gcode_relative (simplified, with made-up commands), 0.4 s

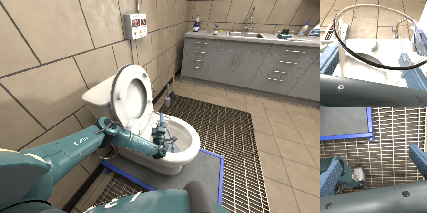R 201 -369 667, 33 1 -94, -2 -100 -1, 110. L 605 157 697, 97 24 8, 1 26 -97, 89. Base. Head 15 40. Camera 112 22 1240, 74 20 -64, 26 -97 0

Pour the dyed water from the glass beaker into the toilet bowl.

T2 G91 G1 X0.3 Y-7.8 Z5.1 A7.0 B-1.1 C-0.3 S79.2
